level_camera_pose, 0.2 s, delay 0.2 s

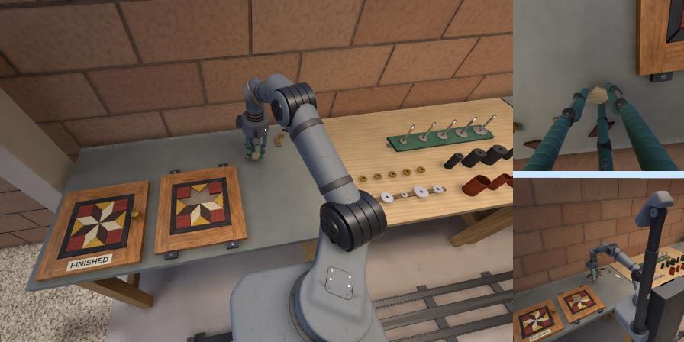R -6 724 655, 0 100 0, -71 -1 -70, 41. Base. Head -10 52. Camera 768, 0 79 62, 100 0 0
R499681414500600500429499430041 B500500500 E500500

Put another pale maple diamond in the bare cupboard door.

R482676399502600499421501439036 E499500
